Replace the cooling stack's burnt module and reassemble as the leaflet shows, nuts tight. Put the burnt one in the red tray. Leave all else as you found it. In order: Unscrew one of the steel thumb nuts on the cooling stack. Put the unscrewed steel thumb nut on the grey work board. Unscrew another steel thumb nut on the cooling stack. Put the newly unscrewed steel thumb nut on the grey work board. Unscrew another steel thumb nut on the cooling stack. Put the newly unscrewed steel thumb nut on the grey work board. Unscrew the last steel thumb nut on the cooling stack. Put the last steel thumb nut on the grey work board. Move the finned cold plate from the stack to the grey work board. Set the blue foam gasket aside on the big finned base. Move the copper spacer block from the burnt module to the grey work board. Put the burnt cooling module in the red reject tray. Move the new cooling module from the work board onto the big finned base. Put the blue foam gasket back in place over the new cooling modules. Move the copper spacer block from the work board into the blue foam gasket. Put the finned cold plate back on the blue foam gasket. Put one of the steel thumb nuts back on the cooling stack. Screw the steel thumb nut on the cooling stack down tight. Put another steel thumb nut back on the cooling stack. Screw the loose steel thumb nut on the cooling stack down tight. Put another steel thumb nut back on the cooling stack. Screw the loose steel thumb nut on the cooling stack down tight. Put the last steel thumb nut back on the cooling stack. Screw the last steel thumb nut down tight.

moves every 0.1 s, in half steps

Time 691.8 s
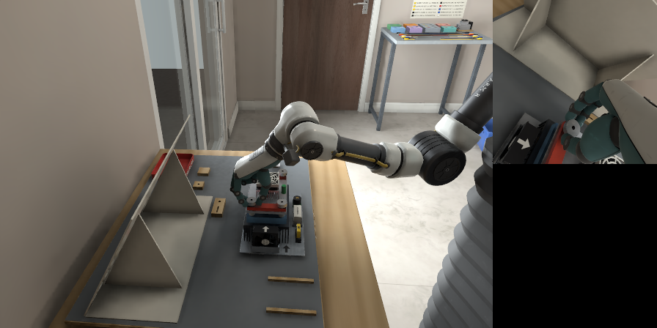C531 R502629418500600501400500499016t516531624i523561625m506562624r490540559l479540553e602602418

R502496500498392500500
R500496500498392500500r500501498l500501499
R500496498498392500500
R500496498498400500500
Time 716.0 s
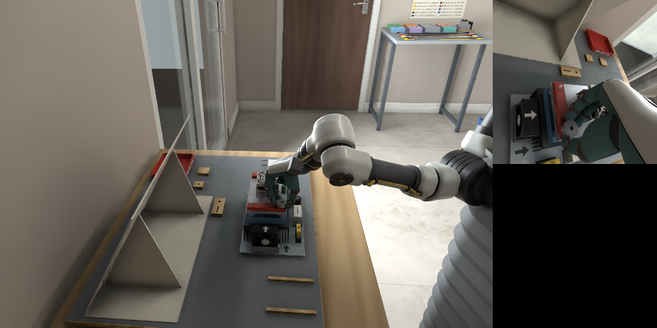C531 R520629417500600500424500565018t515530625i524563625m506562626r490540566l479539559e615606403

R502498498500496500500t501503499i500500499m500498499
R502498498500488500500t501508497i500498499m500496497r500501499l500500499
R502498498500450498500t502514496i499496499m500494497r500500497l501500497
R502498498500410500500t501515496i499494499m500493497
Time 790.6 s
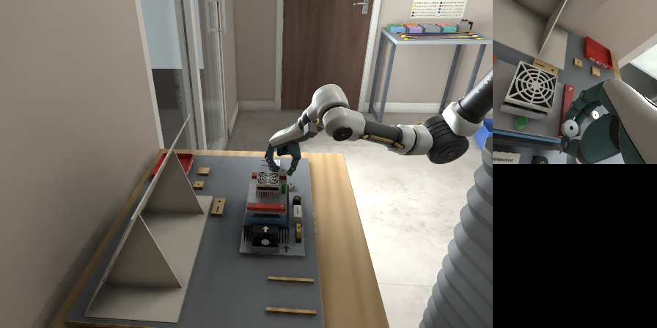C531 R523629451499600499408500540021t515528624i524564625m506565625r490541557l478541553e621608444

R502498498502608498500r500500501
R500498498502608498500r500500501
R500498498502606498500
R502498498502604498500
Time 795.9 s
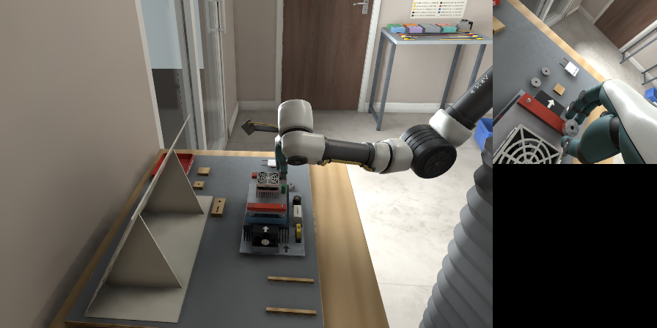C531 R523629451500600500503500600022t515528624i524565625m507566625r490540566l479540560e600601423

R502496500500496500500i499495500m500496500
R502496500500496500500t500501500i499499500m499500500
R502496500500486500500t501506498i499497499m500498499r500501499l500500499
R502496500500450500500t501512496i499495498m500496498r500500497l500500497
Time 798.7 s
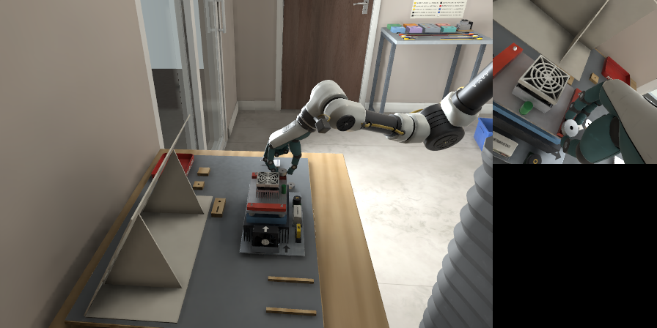C531 R523629451500600499402500520022t515528624i524564626m506566625r490542556l478541552e624603457

R500498498502606498500r500499502l500500502
R499498496502606498500
R501498496502606498500r500499506
R501498496504608497500l500500502
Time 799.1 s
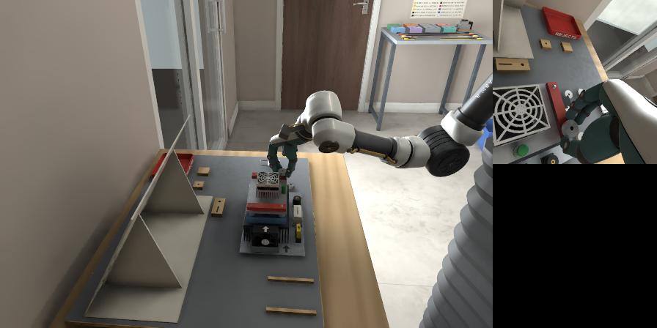C531 R523629451500600499443501582023t515528624i524566626m506566625r490540561l478541554e615608434

R502498498504608497500l501498503
R502498498502606498500r500500502l501498503
R502496498502576500500r500500502l501499502
R502494498502534500500r500500502l500500502
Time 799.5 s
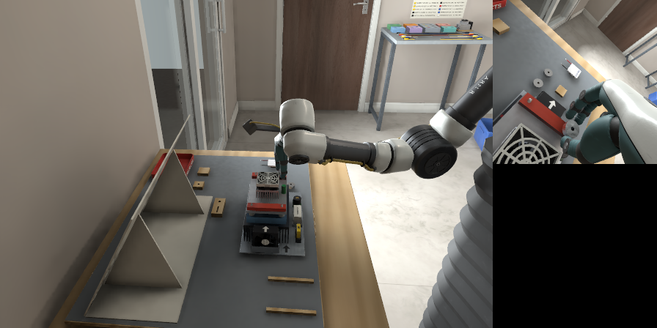C531 R523629451499600500502500600023t515527624i524566626m506566625r490540564l478540557e601602424

R504496497
Rr500500501l500500502
R504496497500500498500r500500501
hold
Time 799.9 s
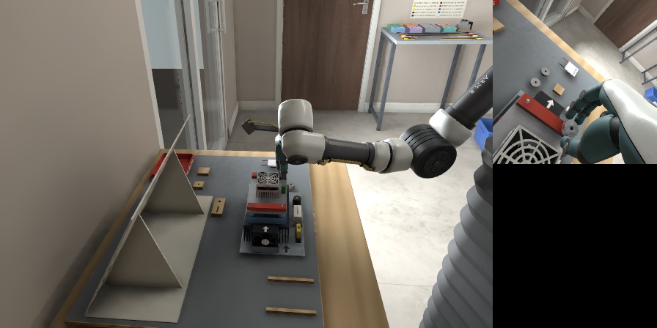C531 R523629451500600500503500600023t515528624i524566626m506566625r490540566l478540559e600601423

Rt500505500i500494500m500495500l501499501
R500498498500498500500
R502498498500496500500m500495500
R502496500500494500500t500503499i500499499m500499499
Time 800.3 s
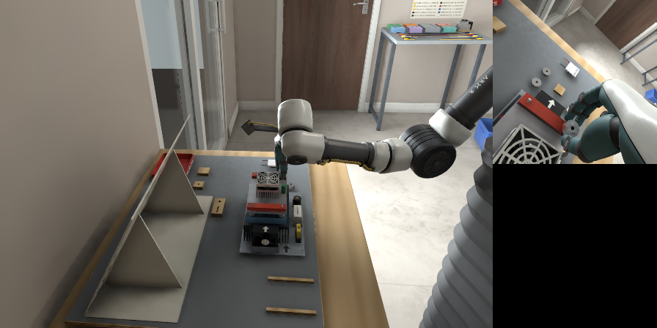C531 R523629451501600500501500600017t515530625i524562626m506563626r490540566l479539560e600601423

R502498500500482500500t501508497i499497498m500497498r500500498l500501498
R502498498500448500500t501514496i499494498m500495497r500500497l501500497
R504496499500414502500
R504496499498398502500t500509498i499496499m500496499r500500497l501500497
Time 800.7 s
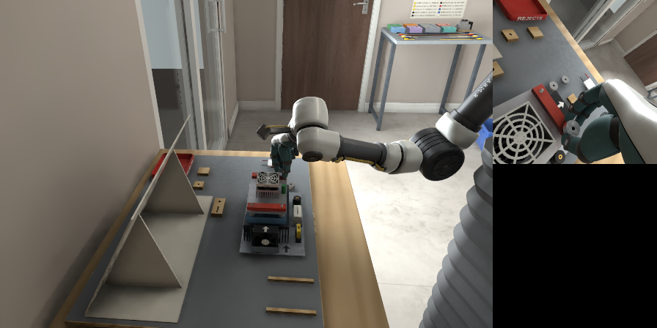C531 R523629450500600500459500591015t516531624i524561625m506562625r490540563l479539557e608605427

R504496501498394500500t500510497r500500497
R502496502500394500500t500512496i499495498m500495498l500500498
R502496500500394502500t499513496r500500497l500500498
R502496500498394502500l500500498
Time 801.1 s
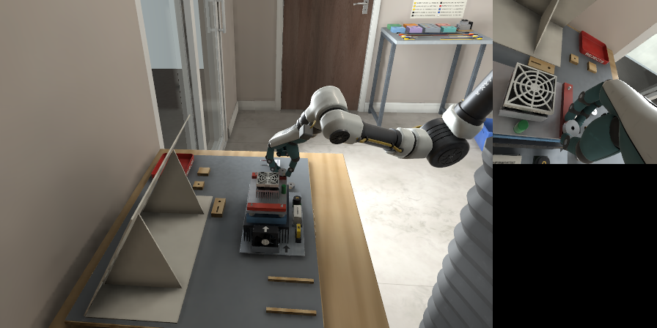C531 R523629450501600500407501537015t517531624i524561625m506562625r490540560l479539554e620607444

R502496500498396500500r500501497l500501498
R502496500498396500500l500501498
R500496500498396500500
R500496500498400500500r499501498l500501499
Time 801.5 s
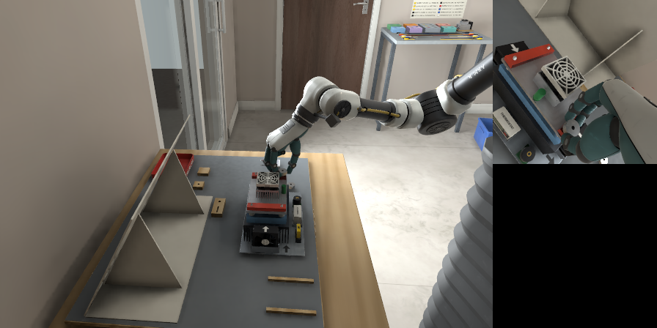C531 R523629451501600501404501472015t516532624i524561625m507562625r491541558l479540552e623597468

R500496500498410500500
R500496498498442502500
R500496498498478500500t498512496r500502499l500501499
R500496498498496500500
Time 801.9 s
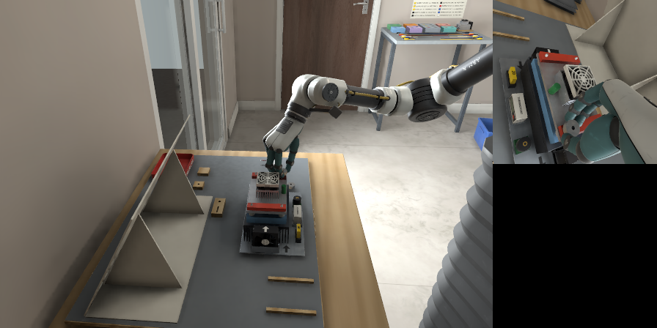C531 R523629451500600500425500434015t516532624i524561625m507562625r490542556l478542551e619591474

hold
Rt499511497i499496499
Rt499509497m500496498
R500496500500502500500t500503500i500499500m500499500
R500496500500510500500t500499500i500501500m500501500
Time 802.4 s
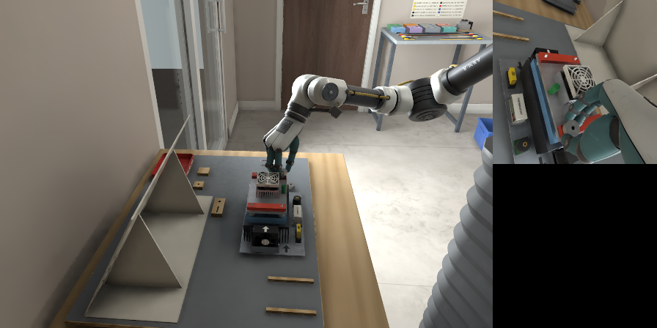C531 R523629451500600500424500435017t516531624i524561625m507563625r490543556l478542551e619591474

R500498498500542498500t500498500i500502500m500502500
R500498498502576498500
R502498498502596500500i500501500
R502498498502604500500
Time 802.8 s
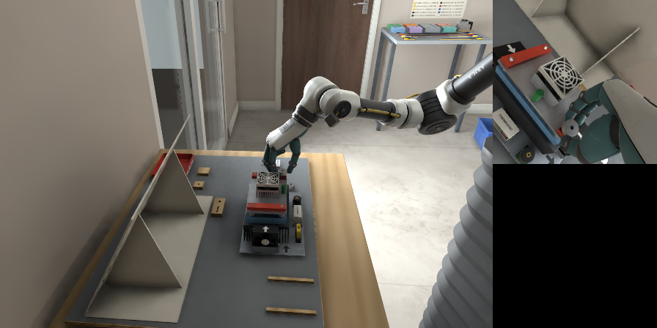C531 R523629451501600500403501474020t516529624i524564625m507565625r490543556l478542551e623597468

R501498496500608500500
R499496496502606500500
R500498498502606500500
R502498498502608500500i500501500r500499502l500499501
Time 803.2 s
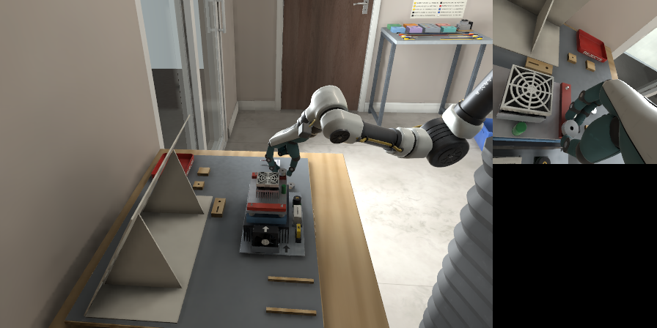C531 R523629451500600499412501548021t516529624i524564625m507565625r490543556l478542551e620607444

R501498496504608497500
R499498496504606497500
R499498496502606498500l500500501
R502496498502604498500r500500502l501500501
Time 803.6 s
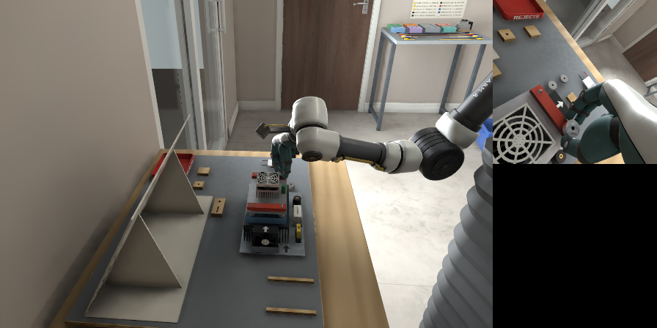C531 R523629451500600499480501598021t515528624i524565625m507565625r490542558l478541552e607605427

R502494498502574500500l501500501
R504496497502532500500l501500501
Rt500499500m500501500r500499501l500500502
R504496499i500501500r500498503
